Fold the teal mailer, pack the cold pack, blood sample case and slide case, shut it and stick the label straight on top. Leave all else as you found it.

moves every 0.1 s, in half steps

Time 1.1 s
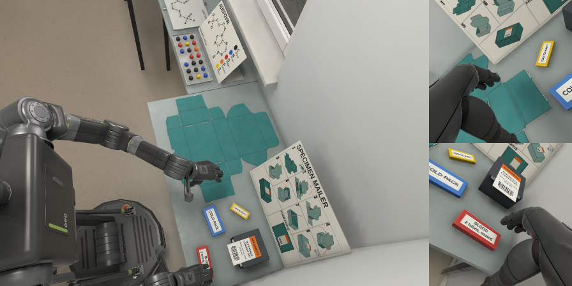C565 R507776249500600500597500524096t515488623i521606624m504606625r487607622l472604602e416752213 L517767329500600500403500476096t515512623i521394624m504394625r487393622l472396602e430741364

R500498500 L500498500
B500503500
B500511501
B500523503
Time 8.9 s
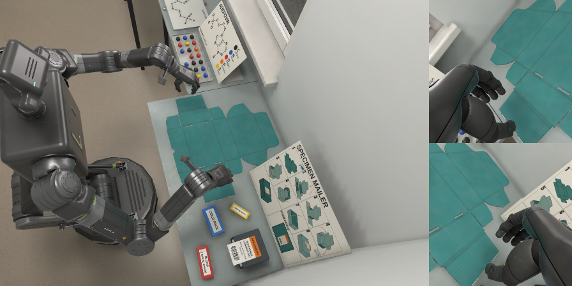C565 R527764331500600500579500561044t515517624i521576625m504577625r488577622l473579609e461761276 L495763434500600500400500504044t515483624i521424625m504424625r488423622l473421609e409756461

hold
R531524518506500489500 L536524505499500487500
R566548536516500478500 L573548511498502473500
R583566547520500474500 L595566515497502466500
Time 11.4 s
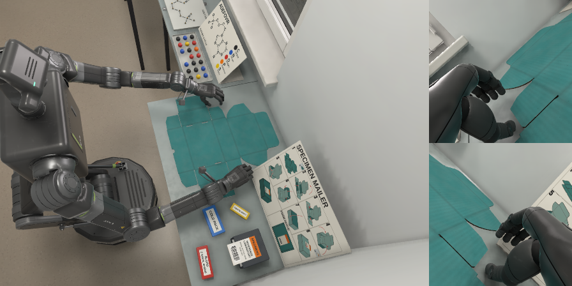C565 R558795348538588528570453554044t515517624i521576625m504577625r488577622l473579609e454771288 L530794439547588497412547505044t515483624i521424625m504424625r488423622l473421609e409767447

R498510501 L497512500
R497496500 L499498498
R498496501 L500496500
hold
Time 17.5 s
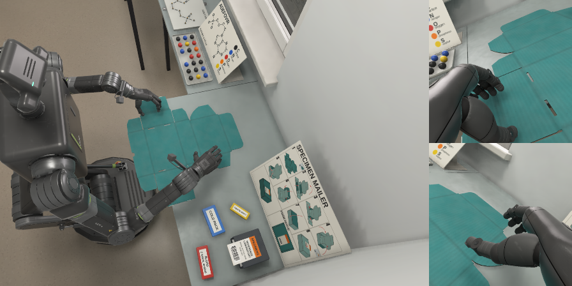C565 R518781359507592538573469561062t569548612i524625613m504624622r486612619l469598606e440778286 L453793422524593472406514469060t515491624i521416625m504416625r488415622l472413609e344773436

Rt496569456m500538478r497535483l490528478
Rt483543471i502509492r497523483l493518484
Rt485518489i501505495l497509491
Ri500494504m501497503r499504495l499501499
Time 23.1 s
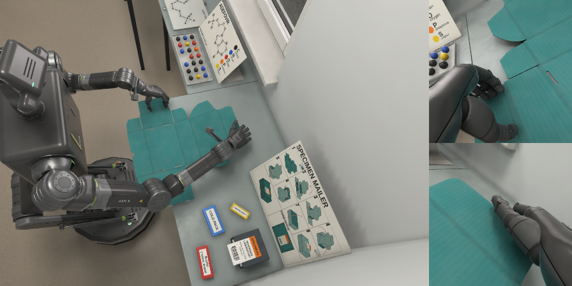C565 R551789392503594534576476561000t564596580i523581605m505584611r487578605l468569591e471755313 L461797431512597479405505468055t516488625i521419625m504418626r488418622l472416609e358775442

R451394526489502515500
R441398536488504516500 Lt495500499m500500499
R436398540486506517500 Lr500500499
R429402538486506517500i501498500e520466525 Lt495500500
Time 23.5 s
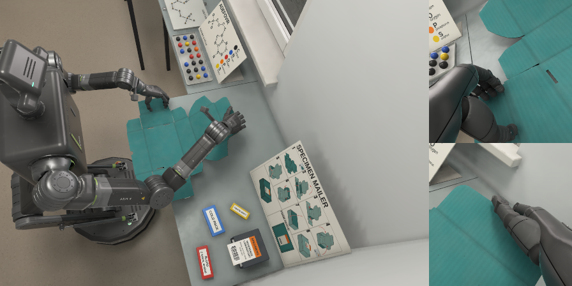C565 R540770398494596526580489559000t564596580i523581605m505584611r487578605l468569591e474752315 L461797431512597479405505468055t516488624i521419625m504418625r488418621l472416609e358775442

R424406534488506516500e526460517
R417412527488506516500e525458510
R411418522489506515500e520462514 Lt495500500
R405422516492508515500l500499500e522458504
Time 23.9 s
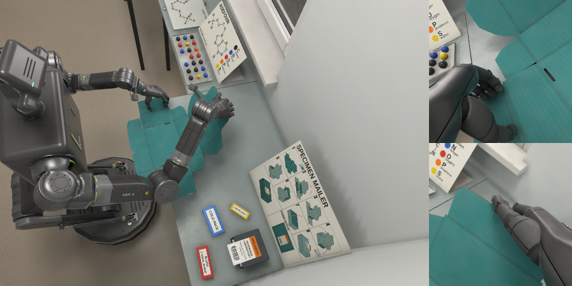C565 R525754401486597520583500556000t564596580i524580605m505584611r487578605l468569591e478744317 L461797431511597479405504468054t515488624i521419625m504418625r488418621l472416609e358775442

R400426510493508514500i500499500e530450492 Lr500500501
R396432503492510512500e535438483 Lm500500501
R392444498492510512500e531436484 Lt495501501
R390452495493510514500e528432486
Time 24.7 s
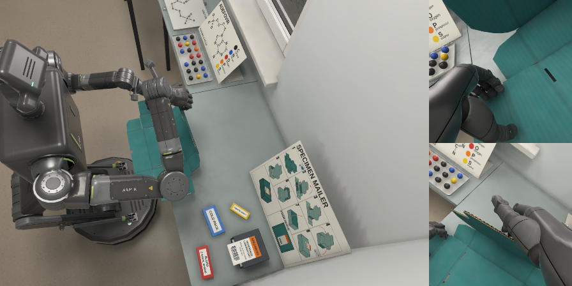C565 R479735398472595512588520544000t564596580i523579605m505584611r487578605l468569591e489720312 L461797431512597479405505468055t515488625i521419625m504419625r488418622l472416609e358775442

R386500467491504514500e514430485
R389512467491502514500e509436492 Lm500499500
R389520464489500515500e504444502
R394532460488500516500e502464506
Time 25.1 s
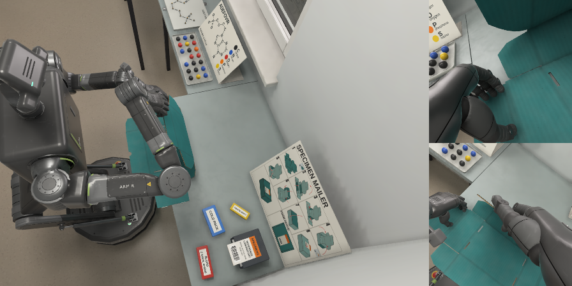C565 R456737390465593507586530541000t564596580i523580605m505584611r487578605l468568591e491707311 L461797431512597479405504468054t515488625i521419625m504418625r487417622l472416609e358775442

R399544458486498515500m500499500e499488514
R407554457486498515500e499492514 Lr501501500
R414564456486496515500e498504515
R427562462485496513500
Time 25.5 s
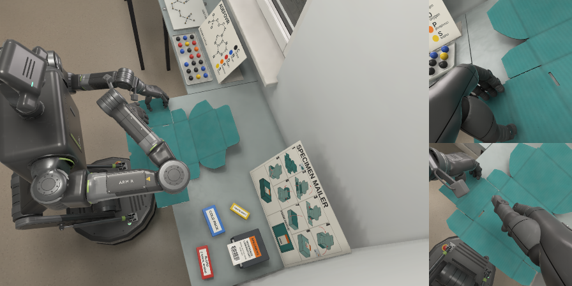C565 R437749381456590498582541539000t564596580i523580605m505584611r487578605l468568591e490705313 L461797431512597479405504468054t515488625i521419625m504418625r488418622l472416609e358775442

R447550472488496511500 Lt496502499
R470532484
R488514492
R515488508502500499500 Lr499500500
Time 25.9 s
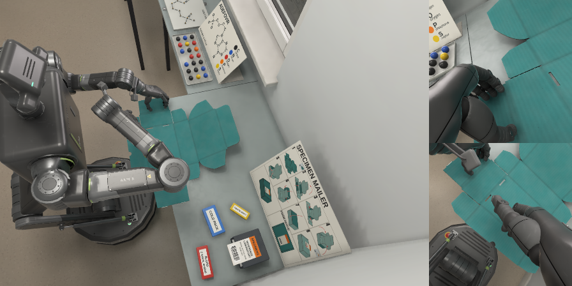C565 R431754377453588494581545538000t564596580i523580605m505584611r487578605l468568591e490709316 L461797431512597479405505468055t515488624i521419625m504418625r488418621l472416609e358775442

R551454528508502493500
R579434542512504489500 Lt496501501
R592430547516504488500
R597440548515502490500
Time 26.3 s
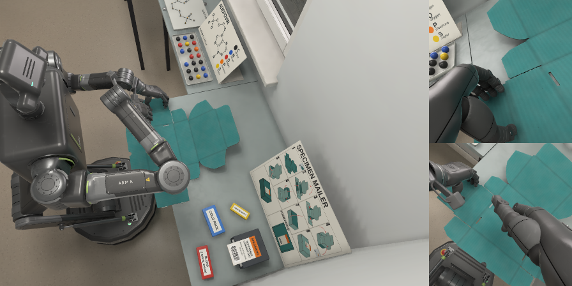C565 R445742386459591502584537540000t564596580i523580605m505584611r487578605l468568591e491703312 L461797431512597479405505468055t515488624i521419625m504418625r487418621l472416609e358775442

R602448547514502488500
R609458543512502487500
R614470539512500487500
R617482536509498486500
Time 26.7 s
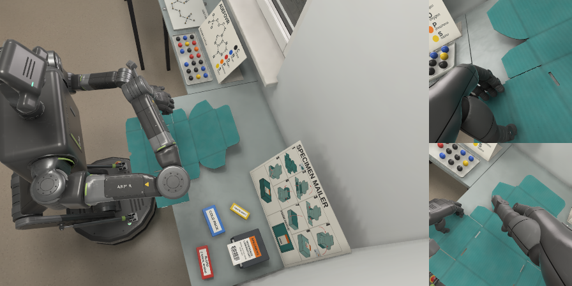C565 R464735393466594509586528542000t564596580i523580605m505584611r487578605l468568591e491700308 L461797431512597479405505468055t515488624i521419625m504418625r487418621l472416609e358775442

R618496535509498486500 Lm499500500
R620506534509496486500
R620516528508496488500
R619522518508494488500
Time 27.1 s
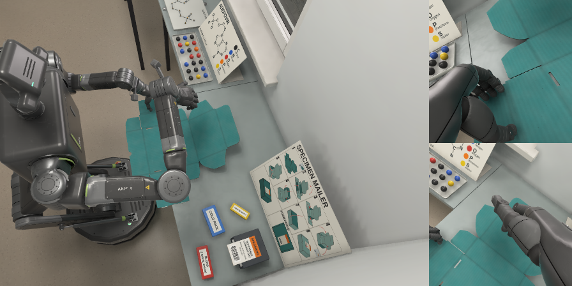C565 R487735400473596513587518546000t564596580i523580605m505584611r487578605l468568591e491703306 L461797431512597479405505468055t515488624i521419625m504418625r487418621l472416609e358775442

R620530504508492488500
R613530492506492489500 Lt496501501r500499500
R600526484505494490500 Lm500500501
R581508472505496493500
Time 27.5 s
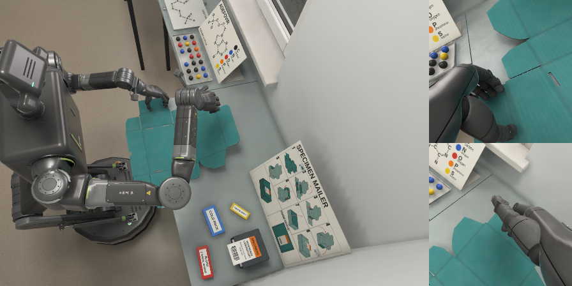C565 R511741399480597516585509551000t564596580i523580605m505584611r487578605l468568591e491707302 L461797431512597479405504468055t515488625i521419625m503418625r487417621l472416609e358775442

R566484451 Lm501500500
R546464428500498497500e496480435
R522454409498500494500 Lt496501500
R496450398494500490500 L497512497
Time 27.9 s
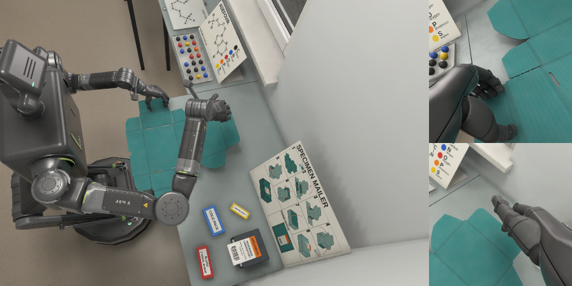C565 R519734384483597516585506552000t564596580i523580605m505584611r487578605l468568591e491705291 L461797431511597479405504468055t515488625i521419625m504418625r487417621l472416609e358775443

R476454391491500487500 L497490497
R469462392490500485500 L498472501503508497500t496504500i500498500m500498500r500499500l500498500
R468470393491500484500 L501462507505524496500t499504500
R479486396491500484500 L502466511507536499500t503503499i500497500m500497500r500497500l500497500
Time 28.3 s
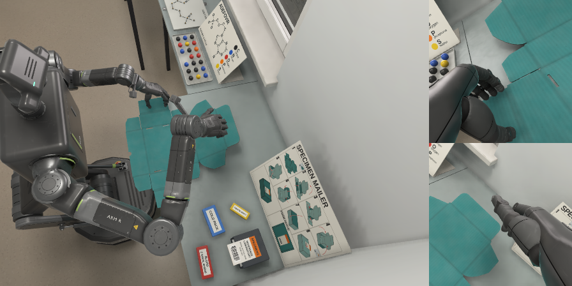C565 R514727363494599511586500552000t564596580i523580605m505584611r487578605l468568591e486702272 L461792431510597480403505478059t512491625i521417625m504416625r487416621l472414609e359774446

R499514405494502484500 L501472513508540501500
R517538413495502486500e456516419 L503472513510542502500t503502500i500497500m500497500r500497500l500498500
R524546418498504486500 L503472513508542503500i500497500r500498500
R526546417497504484500 L503472513508542503500t500503500i500496500m500497500r500497500l500498499
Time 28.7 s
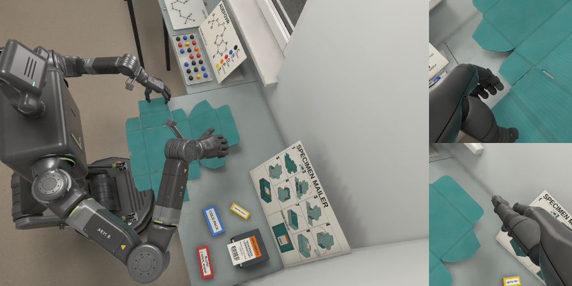C565 R517734346505600508586491550000t564596580i523580605m505584611r487578605l468568591e477704256 L461787434503599484400504506065t515493625i521414625m504413625r487413621l472411609e363766459

R524546418497504484500 L501474513507540502500t500502500
R519536433498502489500 L501474513507540502500t500503500i500497500m500497500r500496500l500497499
R509518465499502493500 L502474514507540502500
L502478511507534502500
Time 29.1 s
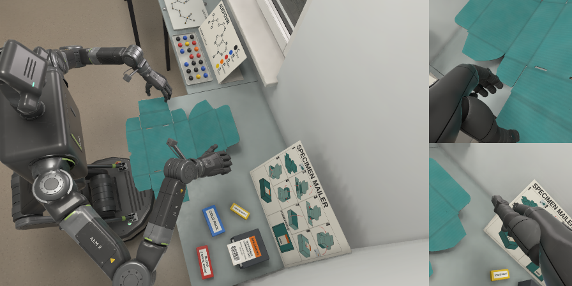C565 R521739335512599507586486549000t564596580i523580605m505584611r487578605l468568591e469707245 L461783436498599489405502530071t515496625i521410625m504411625r487409621l472410609e368759467

R500500503 L501488507
hold
hold
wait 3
R497498500
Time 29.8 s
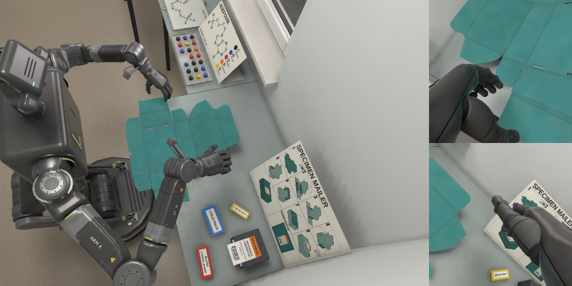C565 R521740335512599507586486548000t564596580i523580605m505584611r487578605l468568591e469707245 L461781437497600491407501537072t515497625i521410625m504410625r487409621l472408608e370757469

L499500498
hold
R500498500
hold
hold
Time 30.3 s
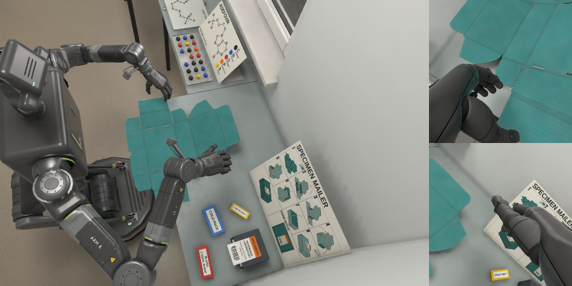C565 R521739335512599507586486548000t564596580i523580605m505584611r487578605l468568591e469707245 L461781437497600491407501537072t515497625i521410625m504410625r487409621l472408608e369757469

B496500499
B485502497
B470504495
B457506492
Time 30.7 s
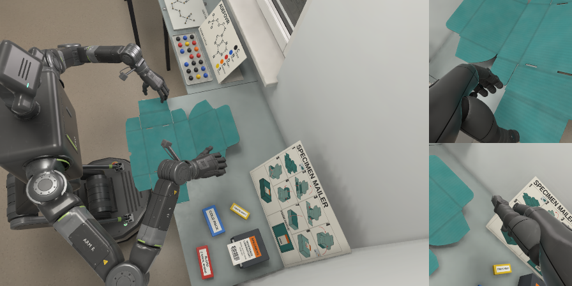C565 R514740332512599506587487548000t564596580i523580605m505584611r487578605l468568591e462707244 L455782435496599491408500538072t515497625i521410625m504410625r487409621l472408608e364757468

B448506491
B448506491
B453506492
B467504494
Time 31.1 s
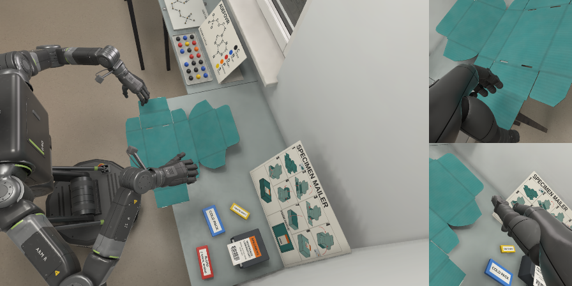C565 R490739325513599506588485545000t564596580i523580605m505584611r487578605l468568591e439707238 L434781429497600491409501541072t515497625i521410625m504410625r487409621l472408608e347757465

B482502496
hold
hold
hold
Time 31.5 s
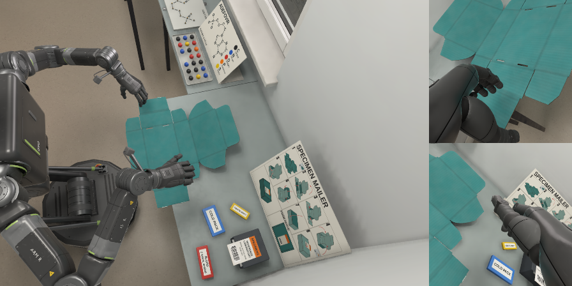C565 R490740325512599506588486545000t564596580i523580605m505584611r487578605l468568591e434708237 L434782429496599491409500541072t515497625i521410625m504410625r487409621l472408608e343757464

hold
hold
hold
hold
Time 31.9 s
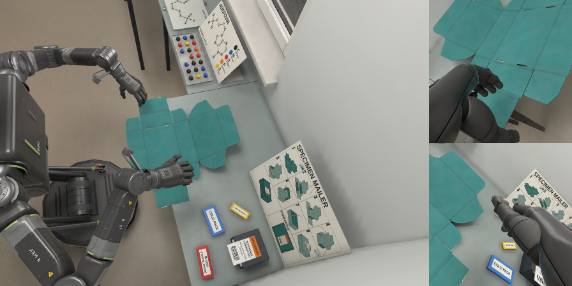C565 R489739324513599506588486545000t564596580i523580605m505584611r487578605l468568591e434707237 L433781429497600491409501541072t515497625i521410625m504410625r487409621l472408608e343757464

hold
hold
Rt509489506i499503507m500502501r500500501
Rt511461525i499511517m500506506r500502504l500502503
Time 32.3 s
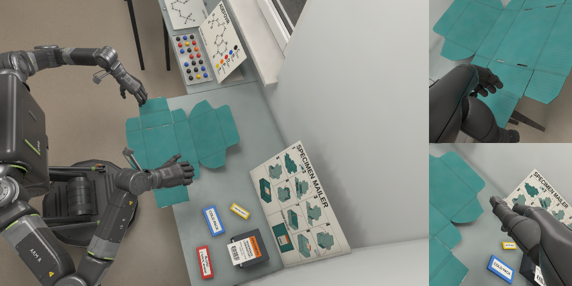C565 R489739324513599506588486545000t569590584i523583610m505585612r487579606l468568591e434707237 L434781429496600491409501541072t515497625i521410625m504410625r487409621l472408608e343757464

Rt493431540i498524517m500511510r500514512l502512511
Rt455412537m499518511r501523514l503526513
Rt447431520m499512507r501522510l503531506
Rt460459504r501511504l502521500
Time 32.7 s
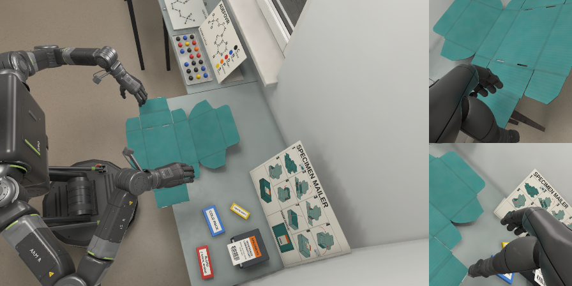C565 R489739324513599506588486545090t530499626i521605624m504603624r487603621l471600604e434707237 L434781429496600491409501541072t515497625i521410625m504410625r487409621l472408608e343757464

Rt483482496m500504501r500504501l502506499
Rt490493498r500503500l501502499
hold
Rl500502499
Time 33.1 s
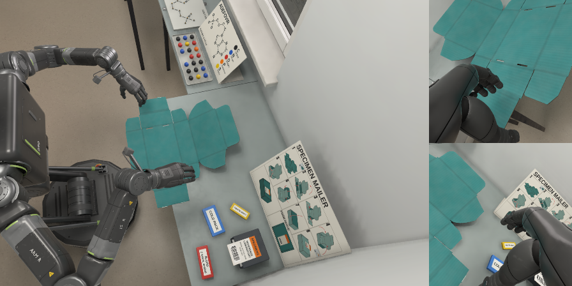C565 R489739324513599506588486545096t516488623i521605624m504606625r487607622l472602603e434707237 L434781429496600491409501541072t515497625i521410625m504410625r487409621l472408608e343757464

hold
R497500500t499502500i500498501m500497500r500498500l499500500 Lt500499500i500503500m500502500r500503500l501502501
R490514498502498496500t500503501i500496502m500498501r500497500l500499501 L502502499499492490500t500497500i500502500m500501500
R483534496505498493500t500509502i500491502m500495500r500494500l500497502 L502506499499484477500t501487500i500507500m500504500r500506500l500505501
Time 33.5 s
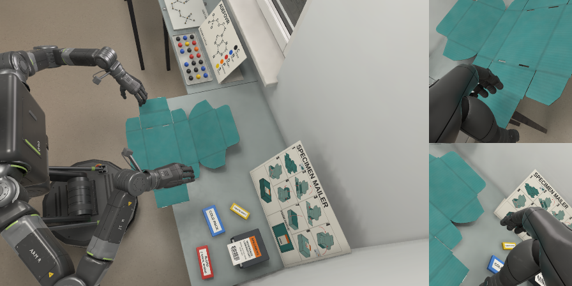C565 R488741324514599507588484545096t515490624i521603625m504604625r488604622l472603603e433708236 L434782429501600490408504538068t515495625i521412625m504411625r487412621l473410609e342757464

R476546494506496492500t500503501i500496501m500496500r500496500l500499501 L502510496498478470500t500497500i500504500m500504500r500504500
R473548494506496492500t500509502i500498501m500498500r500494500l500496502 L502510496498478467500t500497500i500505500m500505500r500505500l500504500
R473546494505496490500t500500499i500507498m500498500r500498500l500499501 L502510496498478467500t499499500i500503500m500505500r500504500l500503500
R473548494505496490500t500502499i500501498m500495500r500495500l500496502 L503510497498476467500t500492500i500504500m500501500r500505500l500504500
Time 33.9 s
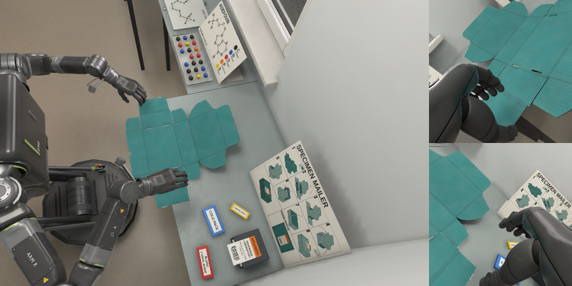C565 R483751323520597511585477547087t515497625i521600626m504600625r488599622l472599605e428711232 L435784428523597491406525524056t515489625i521418625m504417625r487418621l473416609e330763457

R475548495505496490500t500500499i500499499r500496500 L503512497498476467500t500500499i500502500m500501500r500501500l500501500
R476548494506496492500t500504500i500495500m500495500r500495500 L505512496499478469500t500497500i500505500m500505500r500505500l500504500
R476546494506496492500t500505500i500496500m500495500r500495500l501496502 L503516497499482474500t500497500l500504500
R476548494505496493500t500505500i500496500m500495500r500495500l501496502 L506522498499484480500m500505500
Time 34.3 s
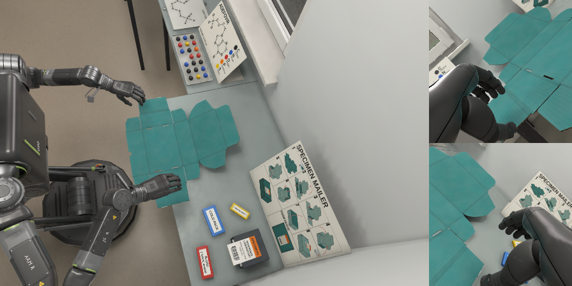C565 R479760322525595516583470548077t515501625i521594626m504593625r488592621l472594607e422714228 L437786428543590494410543510047t515484625i521423625m504422625r487422621l472421609e320769443

R476548497503494492500t500504500i500497500m500495500r500495500 L506530500499490487500t500493499i500504499
R478550496505494490500t500505500i500496500m500495500r500495500l500496501 L507536499t500499500i500501500
R478548496505496490500i500496500m500495500r500495500l500496501 L507540499i500499500
R476548494506496492500t500504500i500495500m500495500r500495500l499496500 L507540499
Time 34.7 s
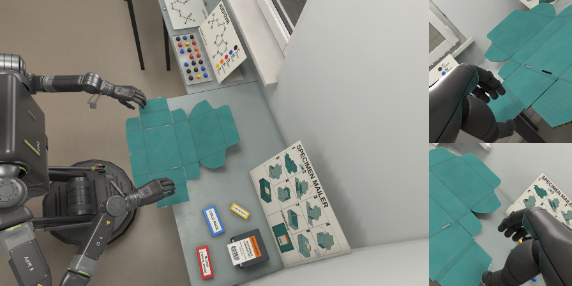C565 R475769321530594519579465550068t515506624i521590626m504588625r488587621l473587610e417717226 L438792427547588496412547508043t515482624i521424625m504423625r487423621l472421609e318772437

R476548497506496492500t500504500i500496500m500495500r500495500l499499499 L504526502i500499500
R476550494506496492500t500504500i500495500m500495500r500495500l499501499
R478548496505496490500t500504500i500496500m500495500r500496500l499503498
R478548496503496492500t500504500i500494500m500495500r500495500l499501498
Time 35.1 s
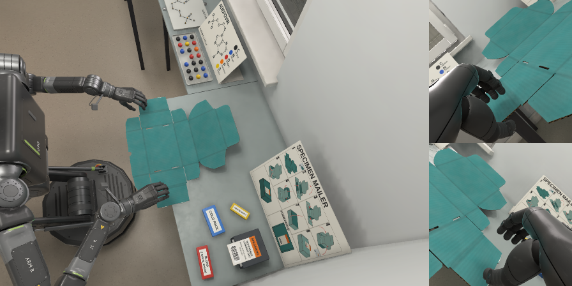C565 R469779320535590524575457550056t515511624i521584626m504581625r488580621l473583611e414720224 L438796427547588496412547508044t515482625i521424625m504423625r487423621l472421609e318772436

R479548497503496492500t500504500m500495500l499500499e492516499
R482548497505496493500t500504500i500495500l500507498e493516501
R489546499t500504500i500495500l500508499e498520504
R498546501t500506500m500498500l500502499
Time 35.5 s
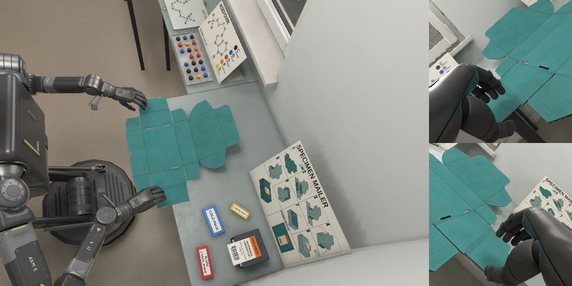C565 R466788319538588527572453551046t515516624i521577626m504577625r488577622l472590609e412724224 L438796427547588496412547508044t515482625i521424625m504423625r487423621l472421609e318772436

R505546503t500516498i500492499m500495499l500499500
R508542506t500501500i500499500m500499500l500497500 L504500502
R519528507i500502500m500502500l500493500 L515500505
R530512511l499496499 L528500508
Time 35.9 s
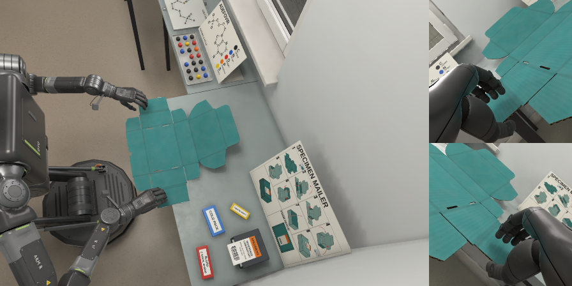C565 R468796320538588527572453551039t515520624i521575625m504575625r488577622l473583611e413729227 L439796428547588496412547508044t515482625i521424625m504423625r487423621l472421609e319773436

R538500510l499496499 L531500508
R532498509500498500500l499502499 L522500504500498500500
R527498506500496500500l500500499 L514500504500496500500
R527498506500496500500 L513498502500496500500
